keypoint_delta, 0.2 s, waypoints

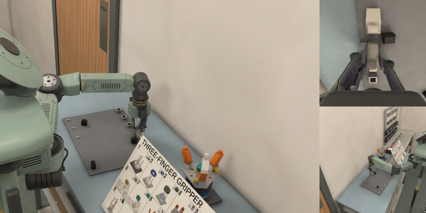R -13 974 1373, 0 100 0, -90 0 -44, 22. Base. Camera 1014, 5 52 85, 100 -9 0

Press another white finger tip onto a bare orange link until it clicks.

R500500500490500495510500505 B500500500
